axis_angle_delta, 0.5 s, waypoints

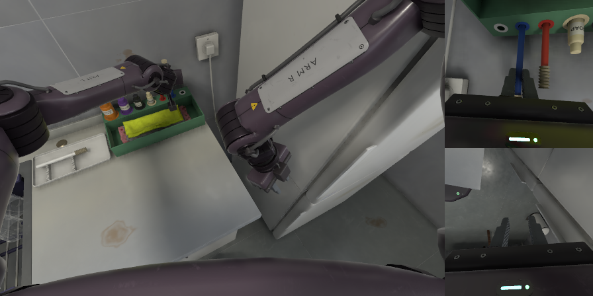R 363 -172 128, -8 -47 -88, 75 -61 26, 32. L 797 167 149, 81 12 -58, -15 99 0, 11. Base. Camera 128 -3 657, 56 -3 -83, -5 -100 0

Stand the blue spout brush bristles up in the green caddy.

right position: 0.0 0.0 0.0
left position: 0.0 0.0 -1.4; gripper: 0.7
base: 0.0 0.0 0.0
